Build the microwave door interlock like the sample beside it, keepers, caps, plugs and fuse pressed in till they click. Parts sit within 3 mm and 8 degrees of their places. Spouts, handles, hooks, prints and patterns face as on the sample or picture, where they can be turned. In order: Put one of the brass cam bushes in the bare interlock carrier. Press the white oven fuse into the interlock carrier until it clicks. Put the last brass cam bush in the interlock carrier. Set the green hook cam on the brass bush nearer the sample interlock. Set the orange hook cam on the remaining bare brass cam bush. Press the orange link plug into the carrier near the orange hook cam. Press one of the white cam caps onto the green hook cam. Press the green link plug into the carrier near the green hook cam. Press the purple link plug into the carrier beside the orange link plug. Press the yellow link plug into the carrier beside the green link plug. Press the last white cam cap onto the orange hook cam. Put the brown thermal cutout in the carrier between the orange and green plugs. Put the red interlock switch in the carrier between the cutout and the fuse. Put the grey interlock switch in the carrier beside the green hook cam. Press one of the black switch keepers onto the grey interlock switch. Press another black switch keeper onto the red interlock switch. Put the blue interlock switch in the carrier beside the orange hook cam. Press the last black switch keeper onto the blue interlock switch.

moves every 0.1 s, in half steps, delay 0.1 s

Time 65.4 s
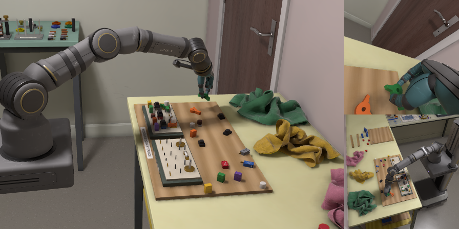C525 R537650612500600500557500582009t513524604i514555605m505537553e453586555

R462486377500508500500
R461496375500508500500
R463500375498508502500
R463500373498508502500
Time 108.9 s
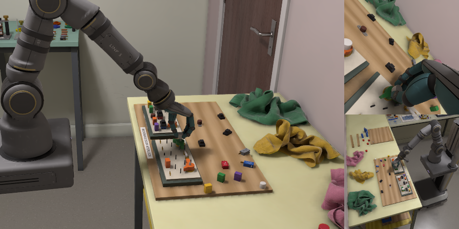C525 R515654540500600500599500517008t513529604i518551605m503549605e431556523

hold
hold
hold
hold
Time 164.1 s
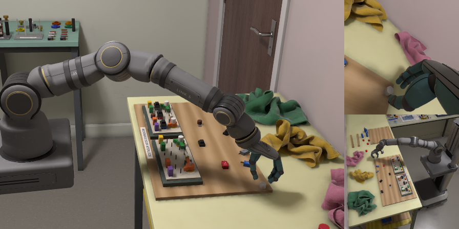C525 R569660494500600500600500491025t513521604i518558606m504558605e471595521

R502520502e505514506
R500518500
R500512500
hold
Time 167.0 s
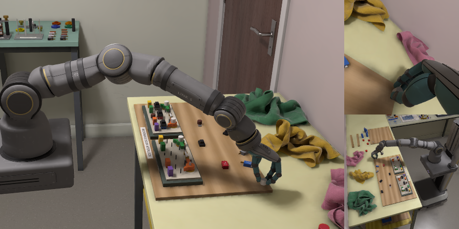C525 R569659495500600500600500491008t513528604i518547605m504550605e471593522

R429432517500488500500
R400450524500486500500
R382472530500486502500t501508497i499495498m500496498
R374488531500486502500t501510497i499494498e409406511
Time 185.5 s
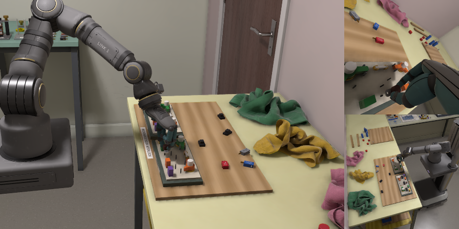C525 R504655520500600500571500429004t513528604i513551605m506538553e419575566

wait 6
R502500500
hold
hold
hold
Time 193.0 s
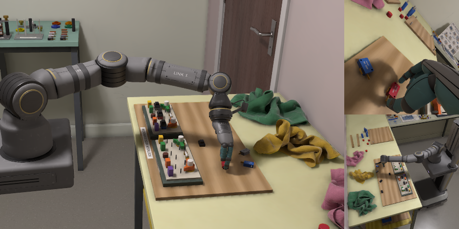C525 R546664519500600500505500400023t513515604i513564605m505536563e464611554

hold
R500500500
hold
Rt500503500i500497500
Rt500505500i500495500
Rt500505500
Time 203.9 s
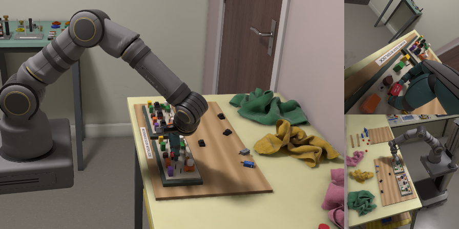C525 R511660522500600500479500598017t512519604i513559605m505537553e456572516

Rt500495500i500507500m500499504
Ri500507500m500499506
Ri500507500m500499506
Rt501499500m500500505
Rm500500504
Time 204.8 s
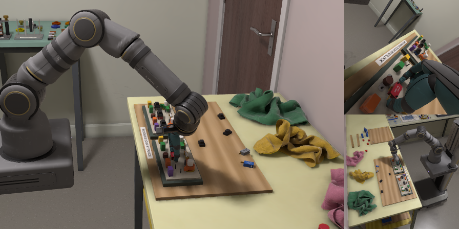C525 R511659522500600500479500598024t513514604i513567605m505536562e455571516

R531440509500520500500i500498500
R556448514500532500500
R578464520502540500500
R593480525502544500500
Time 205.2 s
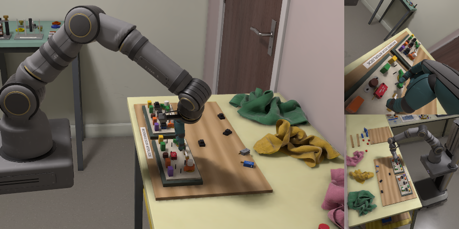C525 R517650523500600500492500600023t513514604i513565605m505536562e455570517

R601490528502544500500
R603496528500544500500e540544514
R603498526500544500500e540550516
R603502526500544498500
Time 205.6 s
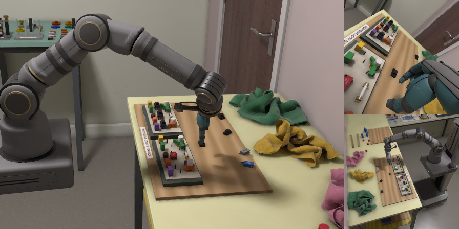C525 R534648528499600500518500598023t513514604i513565605m505536562e462578519

R603504528500546498500
R601510526500546498500
R597516524500546498500
R585526522500544498500
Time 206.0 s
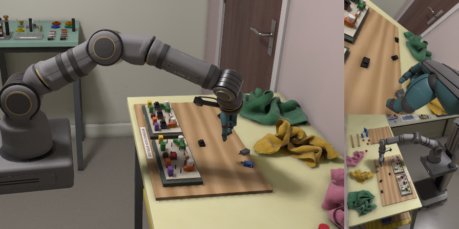C525 R552649533499600500544500590023t513514604i513565605m505536562e469589520

R568536517500544498500
R548542513500544498500
R529542507500546498500
R514532503500538498500
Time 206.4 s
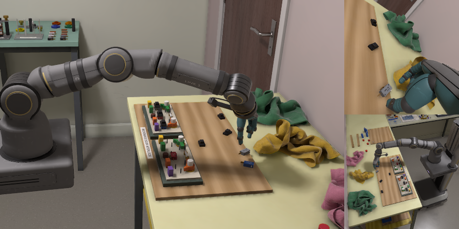C525 R564655536499600500567500575023t513514604i513565605m505536562e472596523

hold
hold
R500500498500502500500
hold
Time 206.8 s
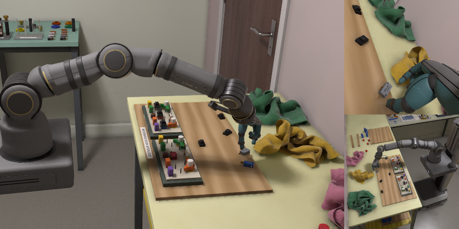C525 R565658536500600500576500565023t513514604i513565605m505536562e471595524

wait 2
R499512506500498500500
R495524515
R495530515
R497524506
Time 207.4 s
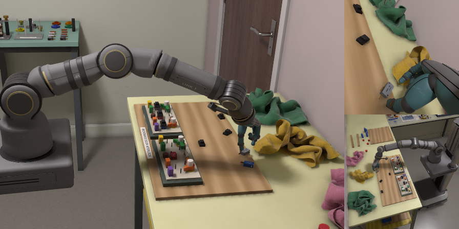C525 R564661538500600500576500565023t513514604i513565605m505536562e471595525

R498520500
R500516498
R500512500
hold
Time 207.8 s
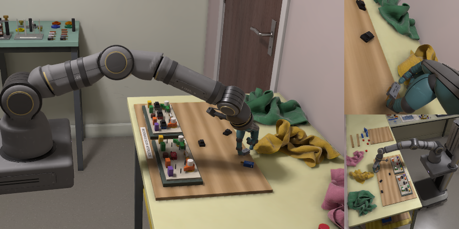C525 R564664538500600500576500565023t513514604i513565605m505536562e471596525

hold
hold
Rt500503500i500497500
Rt500505500i500495500
Ri500495500
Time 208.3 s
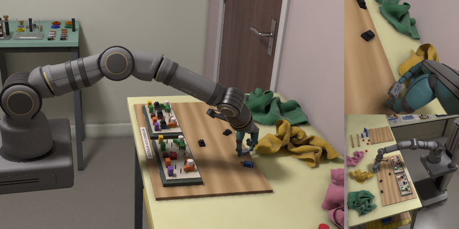C525 R564665538500600500576500565022t513515604i513563605m505536562e471596525

Rt500505500i500495500
Rt500504500i500495500
Rt500504500i500495500
Rt500505500i500495500
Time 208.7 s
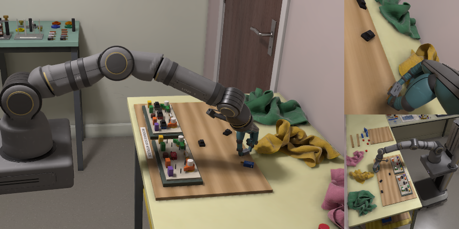C525 R564665538500600500576500565015t513519605i513558605m505536562e471596525

Rt500503499i500498499
Rt501507498i501494498m500500499
Rt500511497i501490497m500500497
hold
Rt500511498m500500497
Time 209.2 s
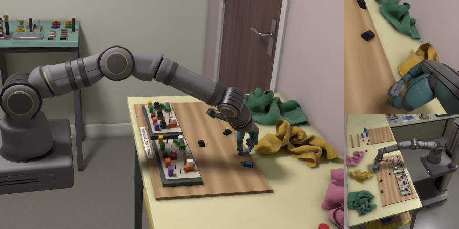C525 R564665538500600500576500565013t513520604i513556605m505536559e471596525

Ri502490498m500500497
Rt501510498
Rm500500497
hold
R500498498
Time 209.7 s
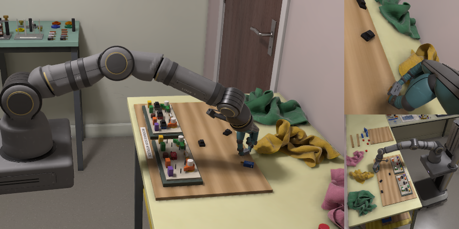C525 R564665538500600500576500565013t513521604i513556606m505536555e471596525

R500494498i501489497m500501498
R500488498
R500472500
R498456500500496500500
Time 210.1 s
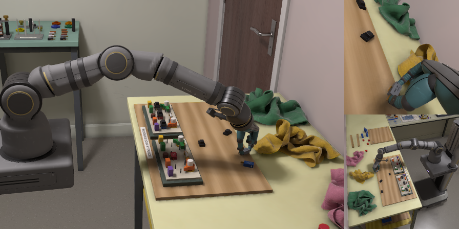C525 R564663538500600500576500565013t513520604i513556605m505537554e471596525

R488438501500484500500
R472432499500468500500
R444438500500458500500e476446496
R420452500500454500500
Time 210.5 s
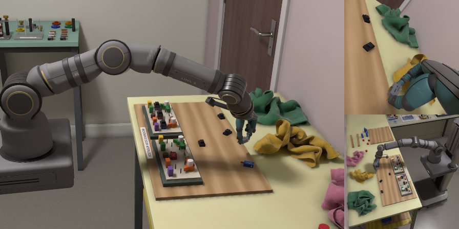C525 R560652538500600500565500576013t513520604i513556605m505537554e469590524

R402466504500454500500
R394480503500454500500
R392492503500454502500
R390498503500454502500
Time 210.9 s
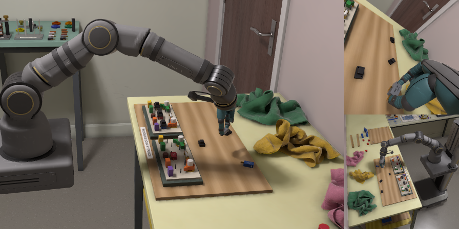C525 R542648539501600500541500591013t513520604i513556605m505537554e460576524

R392500503500454502500
R392502503500454502500
R394506501500454502500
R398510502500454502500
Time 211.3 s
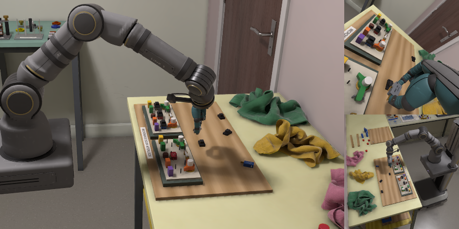C525 R523648539501600500515500599013t513520604i513556605m505537554e452568522

R410516501500454502500
R424524502500454502500
R450532501500460502500e505504508
R472536501500470502500
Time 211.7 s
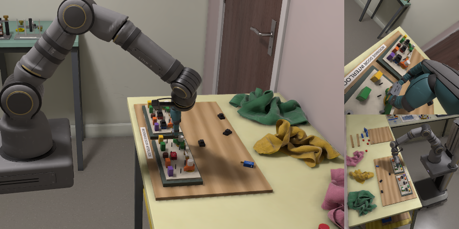C525 R509652539501600500487500599013t513520604i513556605m505537554e449565522

R490528499
hold
R500502498500498500500
hold
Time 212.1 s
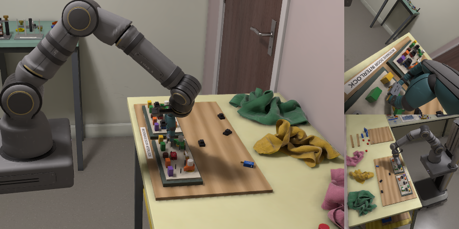C525 R508655539500600500480500598013t513520604i513556605m505537554e451567523

hold
R502500500
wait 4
R500502500500498500500
R500506502500496500500
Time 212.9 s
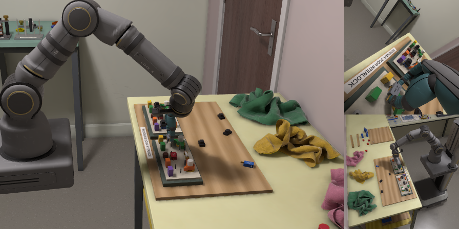C525 R508655539500600500480500598013t513520604i513556605m505537554e451567523

R502508502
R502508500
R500506498
R500506498
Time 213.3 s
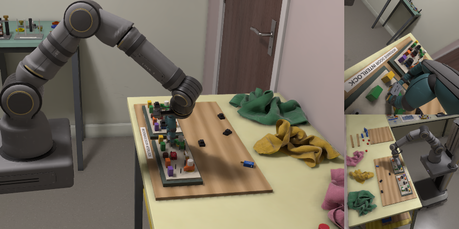C525 R508657540500600500478500598013t513521604i513556605m505537554e452567523

R500506500
hold
hold
hold
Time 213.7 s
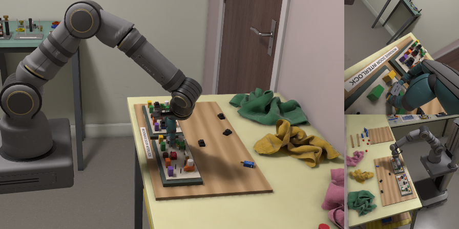C525 R508658540500600500478500598013t513520604i513556605m505537554e452568523

R500504500
R500506500
R500510500
R500510500
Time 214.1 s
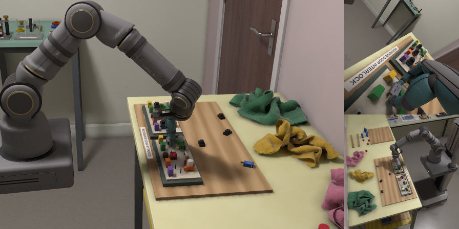C525 R508659540500600500478500598013t513520604i513556605m505537554e452568523

R502510500
R502508500
R502506498t502510498i501490497m500501499
hold
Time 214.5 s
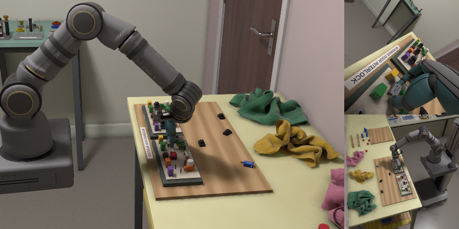C525 R508660540500600500478500598014t513520604i513556605m505537553e453569523

hold
R500500500t501508498i501492498
Rt500503500i500497500
Rt500499500i500501500
Rt500499500i500501500
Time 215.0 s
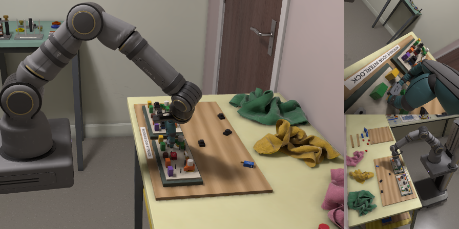C525 R508660540500600500478500598016t514519605i513556606m505538553e453569523

Rt500498500i500502500
Rt500498500i500503500
Rt500497500i500504500
hold
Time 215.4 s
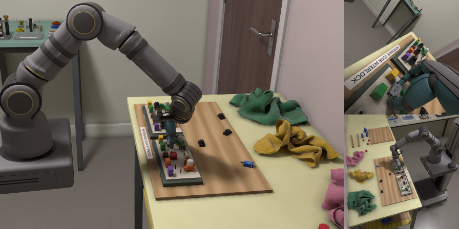C525 R508660540500600500478500598019t514517605i513559605m505538553e453569523

Rt500497500i500503500
hold
Ri501501500
hold
R500496498
R500476498
R506454501t500501500m500499502
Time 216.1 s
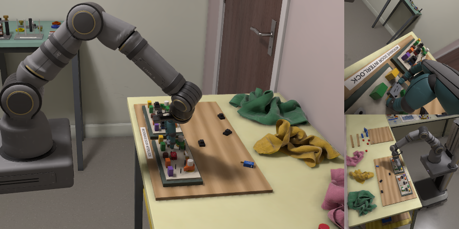C525 R508660540500600500478500598023t514514605i514561605m505538553e453568523

R529436511500502500500t499502500i499500500m500499505
R559436522500506500500
R592456533500508500500m500500505
R609484541500508500500t500501500m500500505
